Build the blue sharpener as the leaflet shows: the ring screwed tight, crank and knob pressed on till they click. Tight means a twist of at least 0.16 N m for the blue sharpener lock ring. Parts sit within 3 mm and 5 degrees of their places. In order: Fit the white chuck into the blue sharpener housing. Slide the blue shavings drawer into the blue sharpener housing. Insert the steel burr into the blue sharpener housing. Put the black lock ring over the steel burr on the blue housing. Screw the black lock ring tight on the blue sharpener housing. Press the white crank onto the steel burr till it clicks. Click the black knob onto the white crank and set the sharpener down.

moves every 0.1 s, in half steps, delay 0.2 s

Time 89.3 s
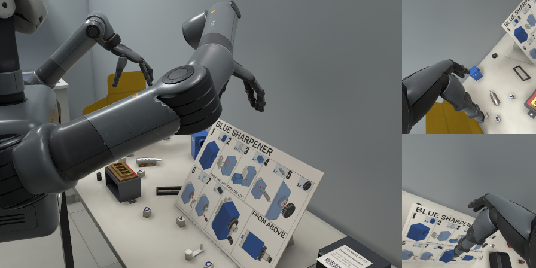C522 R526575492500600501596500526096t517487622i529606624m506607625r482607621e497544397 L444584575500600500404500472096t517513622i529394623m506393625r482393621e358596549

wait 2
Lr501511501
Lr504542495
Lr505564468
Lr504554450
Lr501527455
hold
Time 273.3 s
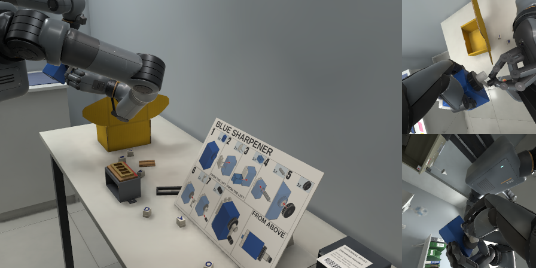C522 R389584587420484558448468421006t517536623i525560624m506557624r486543556e466560505 L379576600451576457465438430050t511485623i527419625m506417625r484414621e302515614

Rt502520493i499488496m500490496 Lt512446476
R500500498t502523491i499486495m500489495 L500498498
hold
Rm500488495
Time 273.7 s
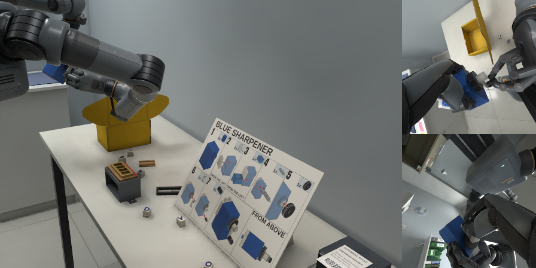C522 R389584587420484558448468421006t517536623i525559624m506557624r486543556e466560505 L378576600451576458465438430050t511485623i527419625m506417625r484414621e302515614

Ri499487495
hold
hold
R493498502t504526489i499486494m500487493
R490496508
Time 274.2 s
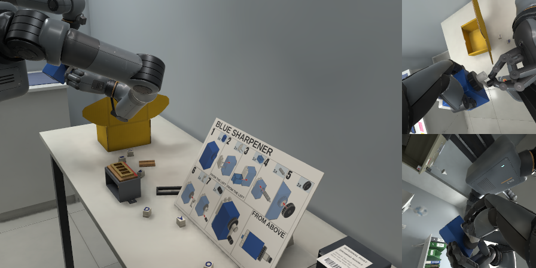C522 R389584587420484558448468421006t516536623i525559624m506557625r486543556e466560505 L378576600451576458465438430050t511485623i527419625m506417625r484414621e302515614

R487494511500502502500
R485494513501502502500
R483494512
R484494515502502500500
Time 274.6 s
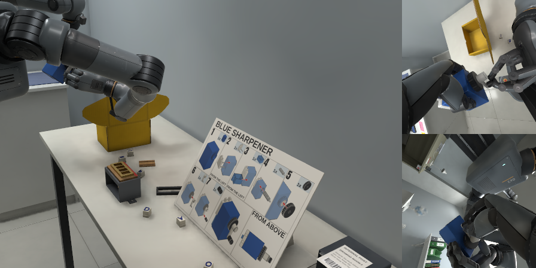C522 R387584588421483559448468421005t516536623i525559624m506557624r486543556e465561506 L378575601451576458465439429050t509485623i527419625m506416625r484414621e301515614

R487494513 Lt515446476r500510500
Lt514446477r501509500
hold
hold
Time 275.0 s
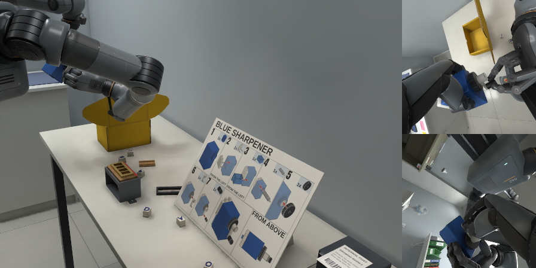C522 R386584589421483559448468421005t517537623i525560624m506557624r486543556e465561506 L378575601451576458465439429050t508484622i527419625m506416625r484413621e301515614

R497494505
R500496500500500500500
R502498499
R505498497
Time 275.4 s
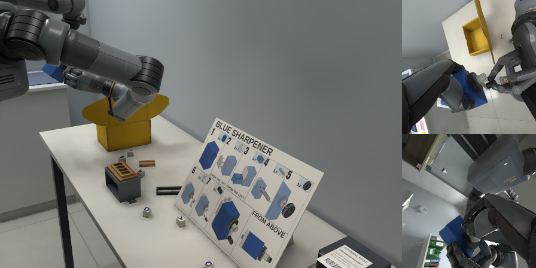C522 R387584588421483559448468421005t517537623i525560624m506557624r486543556e465561506 L378575601451576458465439429050t507484622i527419625m506416625r484413621e302515614

R507498496498498500500
R508500494i499486495
R508502492
R509502490500500498500t503522491i499487496m500488494
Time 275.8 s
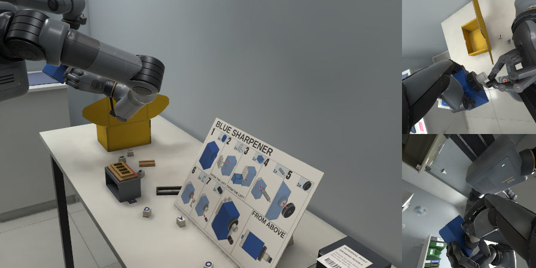C522 R389584587421483558448468421005t517537623i525560624m506558624r486543556e465560505 L379576600451576458465438430050t510485623i527419625m506416625r484414621e302515614

R508500492t502519493i499489497m500490495
Rt503522491i499488496m500488494
Rt503525489i499487495m500487493
Rt504526488i499486495
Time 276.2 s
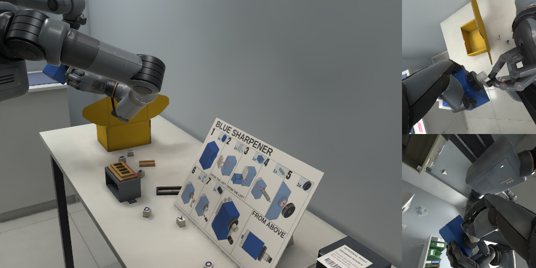C522 R390584586420484558448468421006t517536623i525560625m506557624r486543556e466560504 L379576599452576457464438430050t511485623i527419625m506417625r484415621e302515614

Rt503520492i499490496m500490495 Lt509446476
R501500496t501507498i500497499m500497499
R500500498t500499500i500501500m500501500
Rt500498500i500501500m500501500
Rt500498500i500502500m500502499
Rt500498500i500502500m500502499
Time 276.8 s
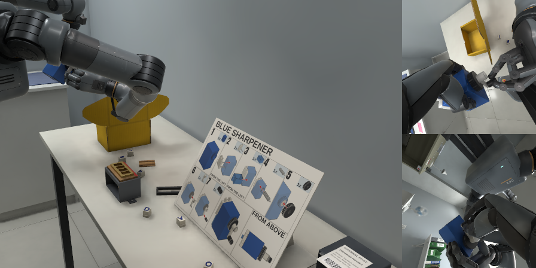C522 R389584586420484558448468421009t517535623i525561625m506559625r486543556e466560504 L379576599452576457464438430050t510485623i527419625m506417625r484414621e302515614

R500500498t500495500i500505500m500506500r500499502
Rt500489500i501511499m500513499r500499505
R500500498t500489501i501509500m500513500r500500506
R506500493t500492500i500505500m500507500r500499505
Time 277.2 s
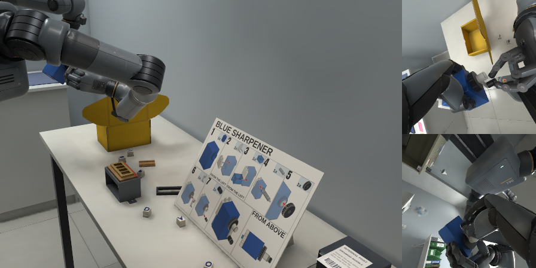C522 R390584586420484558448468421017t517531623i525565625m506563625r487542557e466560504 L378576600451576457465438430050t509485623i527419625m506416625r484414621e302515614

R515500487r500499505
R531498475r500499504 Lt510446477
R546494464t500498500i500501500m500501500r500499503 L500498500
R558486454t500493500i501507500m500506500e518466459 L496504507505500495500
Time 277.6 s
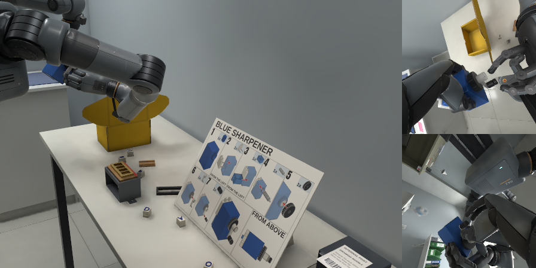C522 R392584584420484558448468421034t517522623i526572625m506573625r487541564e467559501 L378576600451576457465438430050t509485623i527419625m506416625r484414621e302515614

R561478451t500487500i501512500m500512500r500500501 L491514520511498490500
R551478461t500483500i502516500m500516500 L485532537516496483500
R533484473 L478552550522496477500
R515490487 L473574559527496474500
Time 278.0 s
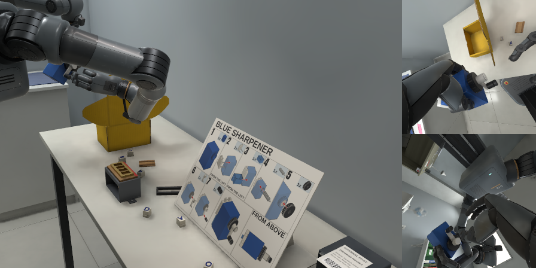C522 R405581574421484559448468421050t517514623i527581625m506581625r487540566e470551491 L378578603456581461462444426050t506484622i527420625m506416625r484413621e296517614

L472590563529496472500
L475600560527496474500t514446477r501509499
L479606553524494477500
L480610547524494479500e469556491
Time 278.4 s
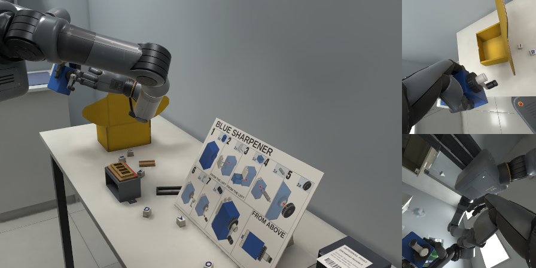C522 R408579572420484558448468421070t516503623i527590625m506590625r487540567e471550489 L373596617474594478456468416050t505484622i527420625m506416625r484412621e282526612

Re500500500 L483612545523494481500e478558490
L484612541521496482500e486564490
L483610535518496484500t515446477e492568490
L488598526515496487500e498560491
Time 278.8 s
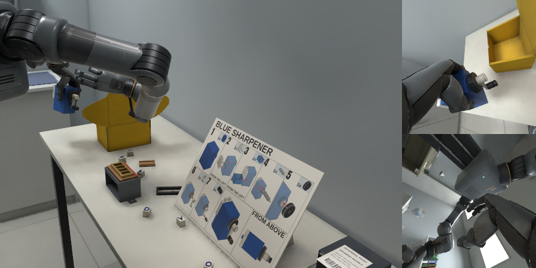C522 R408579572420484558448468421070t516503623i527590625m506590625r487540567e471550489 L370621628489599493456489411050t505485622i527420625m506416625r484412621e278539610

L491582519513498491500e506552493
L495558511508498494500
L497540505
L500522502502500499500
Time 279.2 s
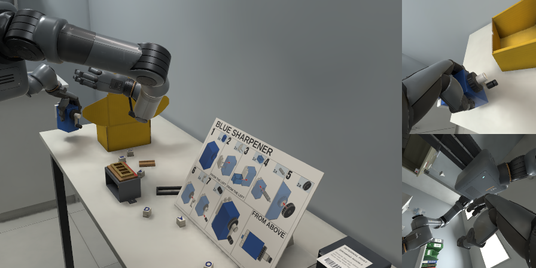C522 R408579572420484558448468421070t516503623i527590625m506590625r487540567e471550489 L367641634497600502457501410050t507485622i527420625m506416625r484413621e278550608

L500510500
L500502500
hold
hold
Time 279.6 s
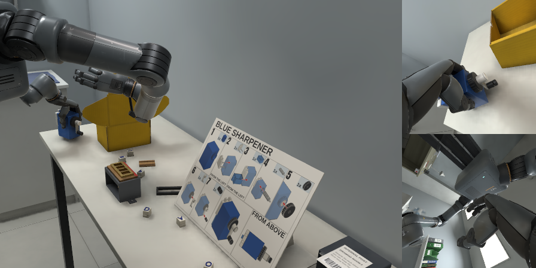C522 R408579572420484558448468421070t516503623i527590625m506590625r487540567e471550489 L367646635498600503457502410050t507485622i527420625m506416625r484413621e279552608

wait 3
L500496498
hold
Lt515446477
hold
hold
L499498498
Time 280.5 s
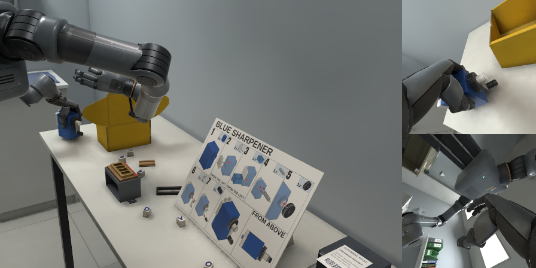C522 R408579572420484558448468421070t516503623i527590625m506590625r487540567e471550489 L367646634498600503457502410050t508485623i527420625m506417625r484413621e279552608

L499500498
L500504498
L500504498
L500504498
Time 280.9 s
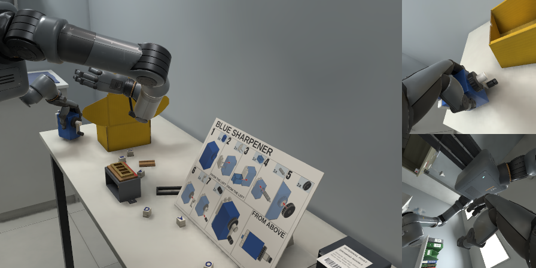C522 R408579572420484558448468421070t516503623i527590625m506590625r487540567e471550489 L367646634498600504457502410050t510485623i527420625m506417625r484414621e279553608

L500504498
L500504498
L500504498t511445476r501508500
L500506498
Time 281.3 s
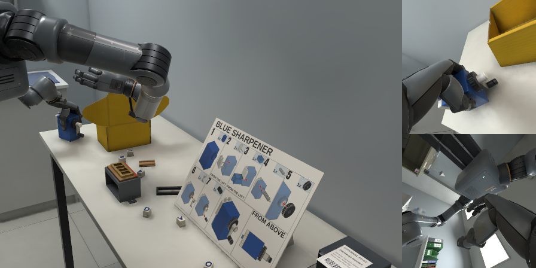C522 R408579572420484558448468421070t516503623i527590625m506590625r487540567e471550489 L367648634498600503457502410050t510485623i527420625m506417625r484414621e279554608

L500496500
hold
hold
hold
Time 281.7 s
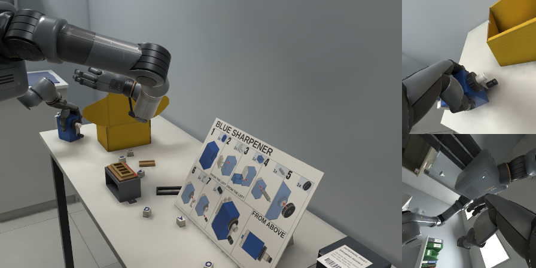C522 R408579572420484558448468421070t516503623i527590625m506590625r487540567e471550489 L367648634499600503457503410050t508485623i527420625m506417625r484414621e279554608

hold
hold
L500498500t509457486i498526494m500516496r501506500
Lt503484498i499509499m500505499r500502500
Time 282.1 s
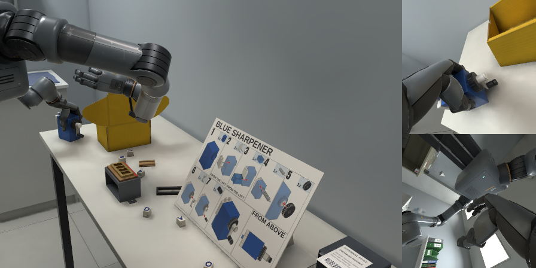C522 R408579572420484558448468421070t516503623i527590625m506590625r487540567e471550489 L367648634498600503457502410050t508485622i527420625m506417625r484414621e279554608

Lt500501500i500499500m500499500r500499500
Lt500501500
Lt500501500i500498500m500498500r500498500
L500498498498498500500t500500499i500498500m500497500r500497500
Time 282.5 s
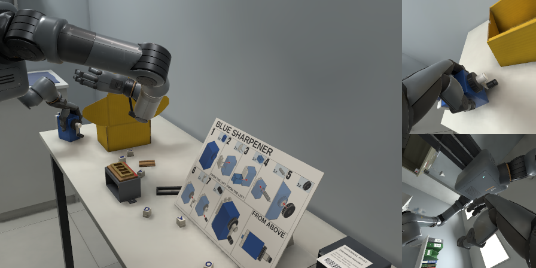C522 R408579572420484558448468421070t516503623i527590625m506590625r487540567e471550489 L367648634498600503457503410054t508488623i527419625m506416625r484413621e279554608

Lt502503500i501494500m500494500r499494500
L500500500500500500500t506511500i501489500m500490500r499489500
Lt508514501i501485500m500486500r499488500
L498498500t506514501i501485500m500484500r499489500
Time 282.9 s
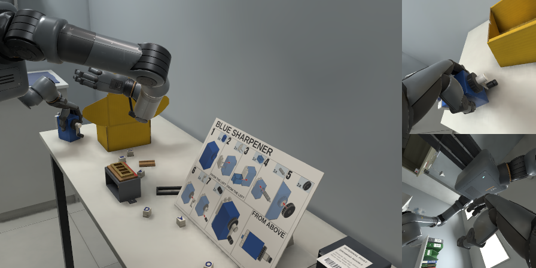C522 R408579572420484558448468421070t516503623i527590625m506590625r487540567e471550489 L368648634499600503458502409060t508490622i527415625m506411625r483409621e279554608

L499492498t504508501i501491500m500490500r499492500
L500484500i500498500m500497499r500495500
L500468500t501500500i500503500m500503499r500499500
L500454500i500504500m500504499r500502500
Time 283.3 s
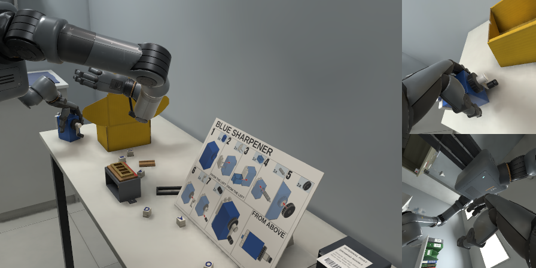C522 R408579572420484558448468421070t516503623i527590625m506590625r487540567e471550489 L367647634499600503458502409092t516505623i529398625m506395625r482395621e278553608

L500440500m500504500r500503500
L500430498m500504500r500504500e483458502
L500428500r500504500e487454503
L500434500m500501500r500504500e485456501
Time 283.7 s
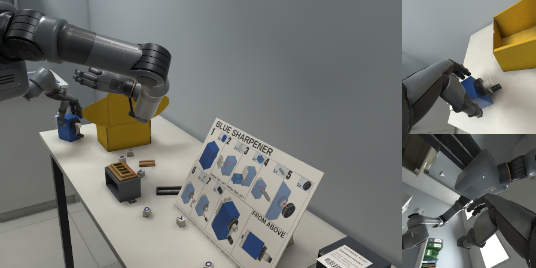C522 R408579572420484558448468421070t516503623i527590625m506590625r487540567e471550489 L367636634499600503458502409087t516505623i528402625m506400624r482397621e275546608

L500450500r500503500
L500468500
L500486500
hold
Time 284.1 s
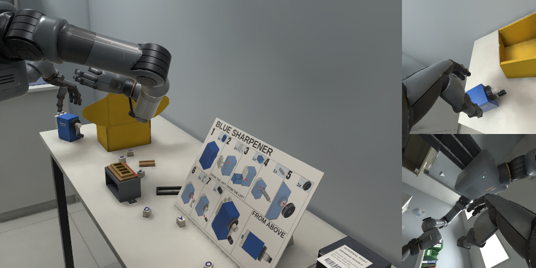C522 R408579572420484558448468421070t516503623i527590625m506590625r487540567e471550489 L367623634499600503458502409086t516505623i528402625m506402624r483401621e273539608

hold
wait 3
L500502500
hold
hold
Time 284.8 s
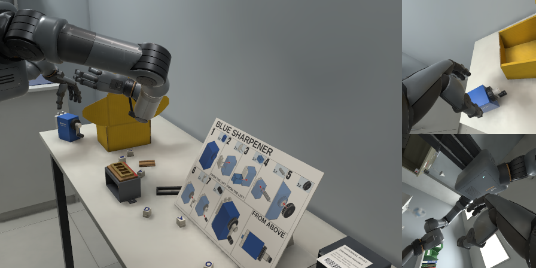C522 R408579572420484558448468421070t516503623i527590625m506590625r487540567e471550489 L367622634499600503458502409086t516505623i528402625m506402624r483401621e273539608

hold
hold
hold
hold
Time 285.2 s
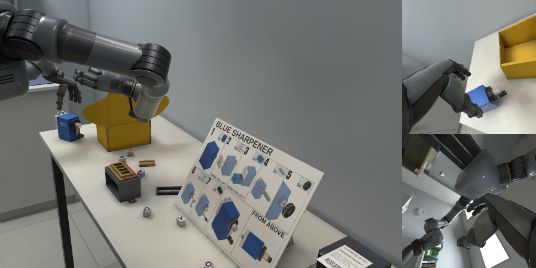C522 R408579572420484558448468421070t516503623i527590625m506590625r487540567e471550489 L367622634499600503458502409086t516505623i528402625m506402624r483401621e273539608

hold
hold
hold
hold
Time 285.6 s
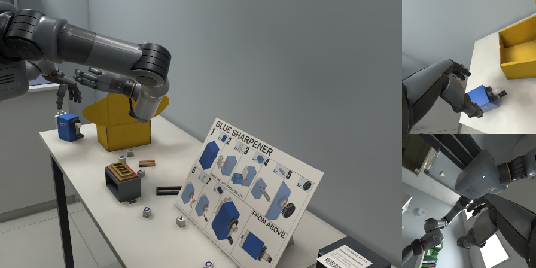C522 R408579572420484558448468421070t516503623i527590625m506590625r487540567e471550489 L367622634499600503458502409086t516505623i528402625m506402624r483401621e273539608

done
